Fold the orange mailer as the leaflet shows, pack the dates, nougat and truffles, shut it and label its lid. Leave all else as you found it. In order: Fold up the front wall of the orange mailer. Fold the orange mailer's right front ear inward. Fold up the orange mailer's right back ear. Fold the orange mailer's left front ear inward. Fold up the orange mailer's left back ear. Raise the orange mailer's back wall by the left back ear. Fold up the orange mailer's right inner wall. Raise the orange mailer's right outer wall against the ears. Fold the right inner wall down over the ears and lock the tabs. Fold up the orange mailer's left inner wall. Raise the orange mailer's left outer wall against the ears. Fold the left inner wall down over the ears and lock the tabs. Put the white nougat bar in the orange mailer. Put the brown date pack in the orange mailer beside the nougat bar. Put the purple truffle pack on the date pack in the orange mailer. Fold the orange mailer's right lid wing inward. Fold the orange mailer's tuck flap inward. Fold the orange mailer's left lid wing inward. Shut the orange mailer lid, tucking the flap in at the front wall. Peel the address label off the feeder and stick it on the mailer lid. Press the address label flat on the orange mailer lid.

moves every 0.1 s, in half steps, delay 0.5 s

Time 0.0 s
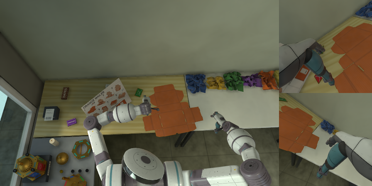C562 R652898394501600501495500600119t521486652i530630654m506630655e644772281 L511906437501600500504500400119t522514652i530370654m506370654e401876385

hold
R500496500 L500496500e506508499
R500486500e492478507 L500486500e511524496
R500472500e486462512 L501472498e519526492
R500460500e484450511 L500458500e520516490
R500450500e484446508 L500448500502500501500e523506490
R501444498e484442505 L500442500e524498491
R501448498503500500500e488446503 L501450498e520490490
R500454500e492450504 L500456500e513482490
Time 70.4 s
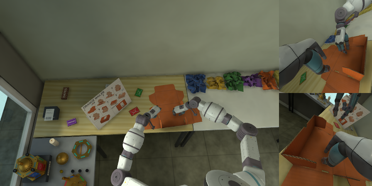C562 R584935431499600501400499502010t520537653i523579656m508555593e694862363 L533906423527593526439538430016t522467654i523417655m509446592e463879288

Rt501500500i499502500 L469548542511532496500e548498566
Rt502500500 L463570550511530496500e556492579
Ri500501500 L467584545510526497500e562488581
Rt502499501 L474586535506520499500
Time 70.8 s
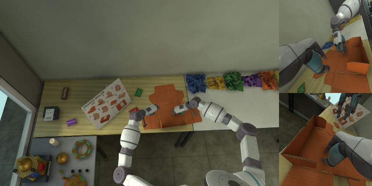C562 R584935431499600501400499502009t520538653i523580655m508555593e694862363 L530906427537589527427546449016t522467654i523417655m509446592e469881295

L483574522502510501500
Rt503499501 L492564514
L497552508
Ri499500501 L498538506500500503500
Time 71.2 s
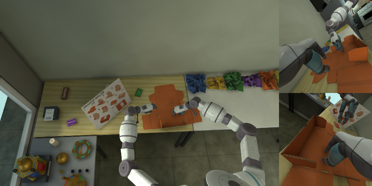C562 R584935431499600501400499502009t520538653i523580655m508555593e694862363 L523916435547584526420553472016t522467654i523417655m509446592e481880310

Rt503498501 L498524503
Rt504498501 L500512503
hold
Rt504498500 Lt499503500
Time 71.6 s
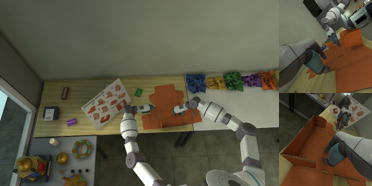C562 R584935431500600501400500502009t520538653i523580655m508555593e694862363 L521930439550583524419555478016t522467654i523417655m509446592e489879318

Rt505498500 L503510502t499504500
L511506506
L518502506t499505501
Rt503498501 L527502508
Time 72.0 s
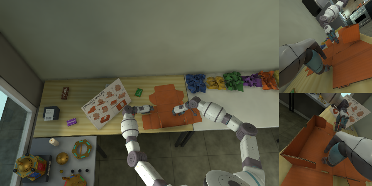C562 R584935431499600501400499502009t520538653i523579655m508555593e693862363 L520933439549584524419554479013t522465653i523417655m509446592e490879319

Ri499502500 L525504506
L518506506
Lt501499500
Ri499502500 Lt502497500
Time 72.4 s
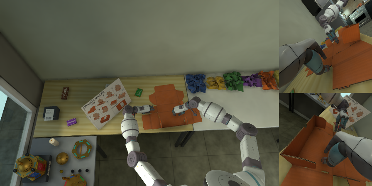C562 R583935431499600501400499502010t522537653i523579655m508555593e694862363 L522933439549584524418554478015t521467653i523417655m509446592e490880319

Lt502496500
Rt502498501 L508508503t502495500
L508500503t502494500
Rt502497501 L505492504t503493499
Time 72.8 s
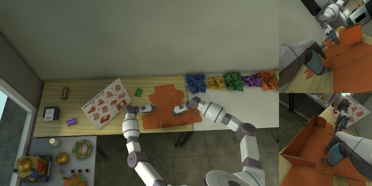C562 R583935431499600501400499502010t522537653i523579655m508555593e693862363 L524932439548584524418553478020t520472654i523417655m509446592e490880318

L506484505t503491499
L509476504t503490498
Ri499502501 L516470505t503489498e488496493
L524466505t503488498e488494493
Rt501497501 L530466507t504487498
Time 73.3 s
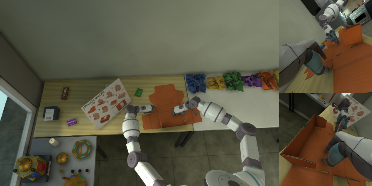C562 R584935431500600501400500502009t522537653i523580655m508555593e693862363 L525932439548584524418553478021t520473654i523417655m509446592e490880318

L537470507498500499500t504487498
L543476509497500500500t504487497
L547484510499500502500
L550492510498500503500
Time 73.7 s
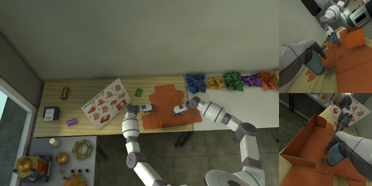C562 R583935431500600501400500502010t522537653i523579655m508555593e693862363 L525926440548584524418553478021t520472654i523417655m509446592e487879316

L546492509497498508500t501499500
Rt500496501 L544496511497498508500t501502501
L544500511497498508500t500504501
L546506509497500508500t500505502
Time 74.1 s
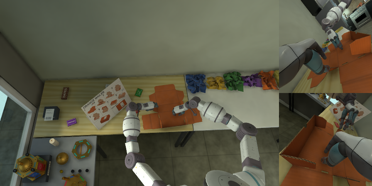C562 R584935431500600501400500502010t522537653i523579655m508555593e693862363 L532918441547585524417552478010t522462652i523417655m509446592e487879317

L543514509496500509500t499505501
L540520510497498508500t499504501
L537526510498498506500t499504501e511502508
L534534508t499504501e514504508
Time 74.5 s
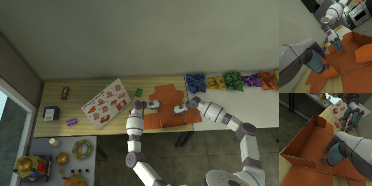C562 R584935431500600501400500502009t522537653i523579655m508555593e694862363 L541917442542588522415547476008t524460652i523417655m509446592e488879318

L528536509t499504501
Rt499496500i499503500 L522540507
L516540505t499502500
L510528503
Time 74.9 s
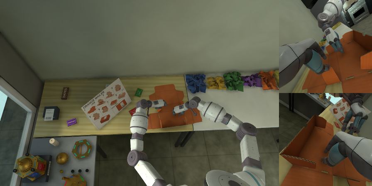C562 R584935431500600501400500502009t522537653i523579655m508555593e693862363 L550919443537591521412541475013t523465653i523417655m509446592e491879320

Rt499496501i499503501
Lt499500499
Lt499499499
hold
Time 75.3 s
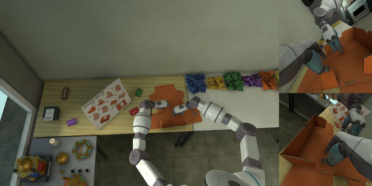C562 R584935431500600501400500502010t522537653i523579655m508555593e693862363 L555926444536591520412540475017t522468654i523417655m509446592e495881321

Lt500499500
Lt500499500
Rt498496501i499504501
L502506504t501498500
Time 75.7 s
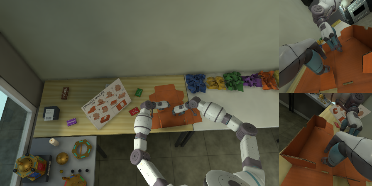C562 R584935431499600501400499502010t522537653i523579655m508555593e694862363 L556928444536591521412540475017t521469653i523417655m509446592e496881321

hold
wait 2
L484492501498500506500
L470478500497500510500
L459474502494500515500t500500501
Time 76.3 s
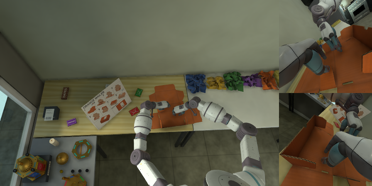C562 R584935431499600501400499502010t522537653i523579655m508555593e694862363 L556928444536591521412540475016t521467653i523417655m509446592e496881321

R504526498 L458484499493498520500t500501501
R504506498 L456494499491498526500
R499486494499498502500t499498501i500501501 L457504501488498526500t500497500i500502500
R481480478499500512500t500505500i501495500 L466502505484500521500t500494499i500505500
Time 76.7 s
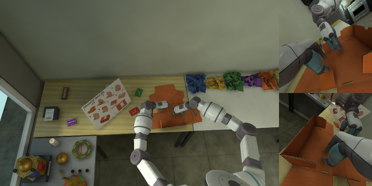C562 R584935431499600501400499502010t522537653i523579655m508555593e694862363 L555926444533592520411538474015t521466653i523417655m509446592e493879321

R461480461500502523500t501508499i501492499e523518480 L476502502479502514500t500493499i501505500
R454492448500502530500t501507499i501492499e524532471 L482504501474504511500i501505500
R453496450501500533500t500505500i500494500e519542467 L480506503473504510500i500503499
R456504455501500533500i500496500 L481504506474504511500t501489497i502511497m500500498
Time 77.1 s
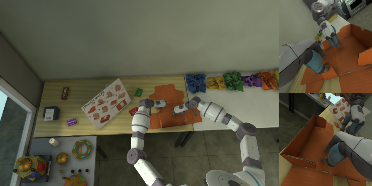C562 R584935431500600500400500502013t521534654i523581655m508555593e695862363 L545924443519597515407522472015t521467654i523417655m509446592e488873323

R461516461500502530500t500503500i501495500 L482506504477502510500t500499500i500502500m500500501
R471524471499502522500t500505500i501495500 L489504502485502506500t500497499i500504499m499500500
R478528479t500505500i501495500 Lt501490497i501510497m500500497
R487532488502500504500t500505500i500496500 Lt500502501i500499501m500500501
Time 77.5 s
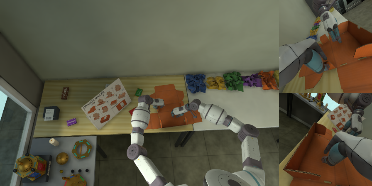C562 R575931423484599501401484503002t522541653i524573655m508555593e699867358 L539924443509600500405509471006t521460653i524423655m509446592e493865331

R495532494502500501500i500498500 Lt500497500i500502500m500500499
R501532496t501509497i502487496m500499498 Lt500501500i500499500m500500496
Rt503519493i505474490m500499496 Lt500505501i499495501m500500501
Rt504526488i506466484 Li499493502
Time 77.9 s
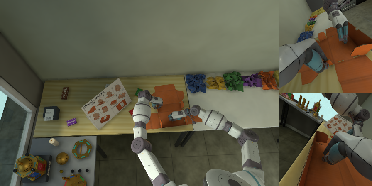C562 R568933416467594501406467503000t521546653i525568655m508555593e699876352 L536924443504599487404500472000t522456652i524428653m508446592e499859338

Rt504524489i506468485m500500496 Lm500500503
Rt504523488i507469485m500500496 Lm500500501
Rt503516492i505476490m500500496
Rt502509495i504483493m500500496 L496502505m500500501
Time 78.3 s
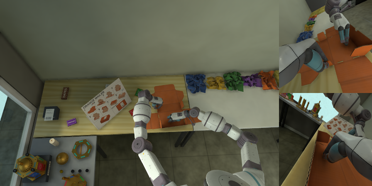C562 R567935415466594502406466503000t520554652i525568656m508554592e699877351 L537924443503599487404500473000t522453652i525431653m509446589e499859338

Rt502501498i503491497m500500496 L495500504
Rt503510495i505483493m501500496
Rt503520490i505473487m501500496
Rm500501497
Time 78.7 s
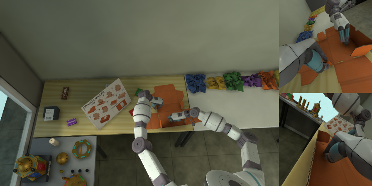C562 R567935415466594502406466503000t520555651i525566655m508554586e699877351 L536924443503599487404500473003t522459653i524424655m509446592e499860338

Rt503517491
Rt505513493i506477490m500501498
Rt502481503i502507502m500499510 L500504503t500498500i501504500
Rt502486504i501505502m500499514 Lt500496500i501506500
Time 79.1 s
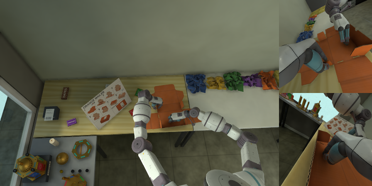C562 R567936415466594502406466503000t521555649i530565655m509554581e699877351 L536924443503599487404500473004t522459653i524424655m509446593e499859337

Rt502486505i501503502
Rt502486506i501499500 Lt499496500i500506500
Ri500497499 Lt499496500i500506500
Rt502487506
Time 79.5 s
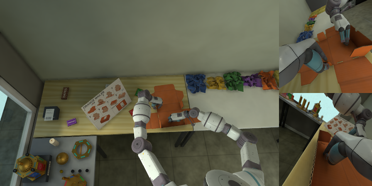C562 R566936415465594502406465503000t518555647i525565655m509555579e698878351 L536924443504599487404500473004t522459653i524424655m509446593e499859337

Rt502484505i500498499 Lt500496500
Rt502495503i501488496m500500498 Lt501491497i502512496m500500498
Rt504506498i504477490m500499496 Lt503480492i504522491m500501496
Rt505515495i505470486 Lt504471487i506531485
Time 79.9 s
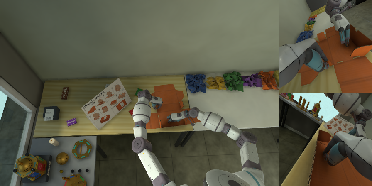C562 R566936415465594502406465503000t519553647i526568656m509554593e698878351 L536924443504599487404500473000t521455653i524431656m509446593e499859338

Rt505514495i506472486m500500496 Li506529486m500500496
Rt504506498i505479491m500500496 Li506529486m500500496
Rt505512495i506472486m500500496 Lm500500496
Rt505512496m500500496 Lm500500496
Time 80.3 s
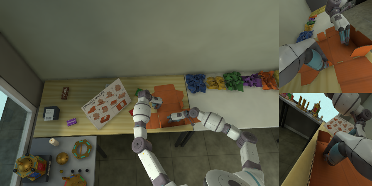C562 R566936415465594502406465503000t519552648i526564655m509554592e698878351 L536924443504599487404500473000t521453653i525435655m509446592e499859338

Rm500500496
Rm500500496 Lm500500496
Rm500500496
Rt506513496m500501497 L500500500m500499497
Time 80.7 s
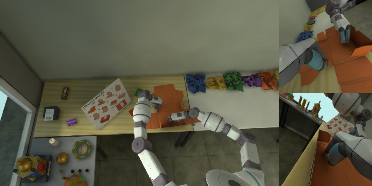C562 R566936415465594502406465503000t519554647i525564655m509554586e698878351 L536924443504599487404500472000t521452653i525436655m509446587e499860337

Ri506471486
Rm500502499
Lm500499498
hold
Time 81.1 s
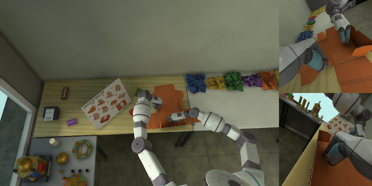C562 R566936415465594502406465503000t518554647i525563655m509554581e698878351 L536924443504599487404500472000t521452653i525436655m509446582e499860337

L500502500502500501500
R500522500 L503500490514500505500
R500526500 L504498478526500509500e425530439
R501530498 L504500468533500509500e415534424
R500534500 L504502468536502509500
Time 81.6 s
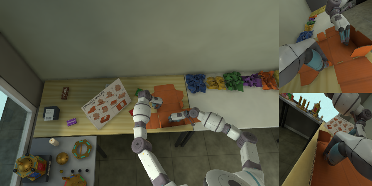C562 R566936415465594502406465503000t518555647i525564655m509556579e698878351 L536924443504599487404500472000t521452653i525436655m509445579e499860337

L505504469536502509500
L508506469534500508500
R500534500 L507506468534500508500
L507508468530502507500
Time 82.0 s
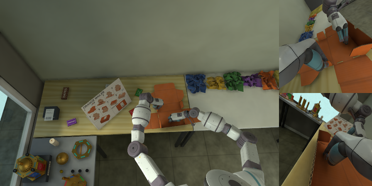C562 R566936415465594502406465503000t518555647i525564655m509556579e698878351 L537923440498600503404499472000t521452652i525436655m509445578e487864327

L507510468516502505500
L507512468
L505514469496500499500
L505516469492500497500
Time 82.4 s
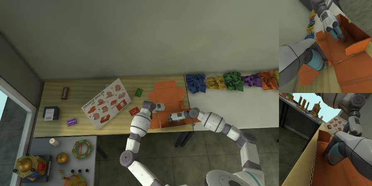C562 R566936415465594502407465503000t518555647i525564655m509556579e698878350 L538923435491596528404499471000t521452652i525435655m509445578e475870312

L507520470492502497500
L507524470491502498500t507472488
L508526473
L507530478494500498500e494502491
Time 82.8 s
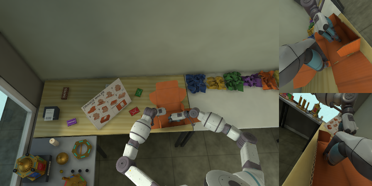C562 R566936415465594502406465503000t518555647i525564655m509556579e698878350 L539925429489593535404500472000t520452652i525435655m509445578e471873305

L505536484e498504493
L502536491496502499500e502508497
L501530496
hold
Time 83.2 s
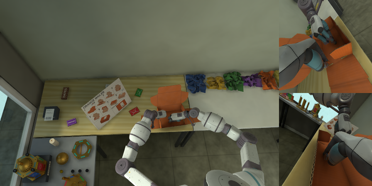C562 R566936415465594502406465503000t518555647i525564655m509556579e698878350 L540929423490594532404500472000t519452652i525435655m509445578e470875302

hold
Lt508472488
hold
L496518502497500500500
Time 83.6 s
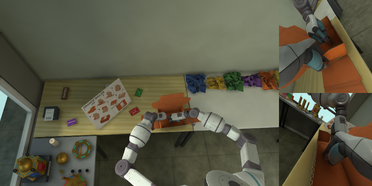C562 R566936415465594502406465503000t518555647i525564655m509556579e698878351 L541934421491595531404500472000t519452652i525436655m509445578e469876301

R500530503t506512497 L494524501
R505508504t505504500i504481492m500499503e505492504 L492528501497498500500
R512482504t504489504i500502498m500498509e517478508 L490530503
R525460506t503479506i496515500m500499509 L490530503t505472488i506530486m500500501
R537446510t501480505i492523502m500500508
R546452512i496517501m500500507
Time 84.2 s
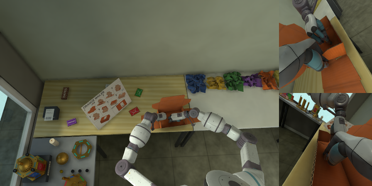C562 R566936415465594502406465503000t518555647i525564655m509556579e698878351 L541934421491595531404500472000t520452652i525436655m509444578e469876300

R548452513i498507500
R554438515499500502500e546464495
R558422519498498503500i499500500e549458494
R564414521498498503500e550458493
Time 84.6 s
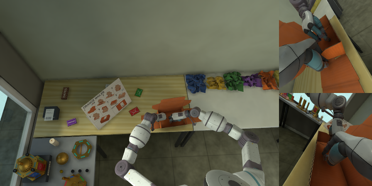C562 R570930415466594502406466503001t521542652i526571654m509554587e704873351 L540935421491594532404500471000t519452652i525436655m509444577e469876300

R569422521498498503500e548464489
R581438525498498509500e550476477
R596462529498498513500e549492464
R607488530498496516500e545506459
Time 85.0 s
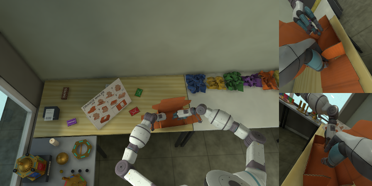C562 R581917417465594502406465503015t522533653i523583655m509554593e713866350 L540935421491594532404500471000t519452652i525436655m509443577e469876300

R611504532500496517500e538512459
R608524533500496517500e527518463
R602538531498498516500e517520468
R585566526497498510500e505528476
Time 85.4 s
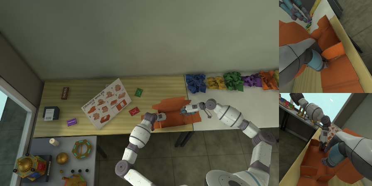C562 R597902421461592502408461502015t522533653i523583655m509554593e724861345 L540935421491594532404500471000t519452652i525436655m509443577e469876300

R572586524499498504500e494530485
R563602519499498502500e484534491
R556594519500500503500e482530494
R533564512
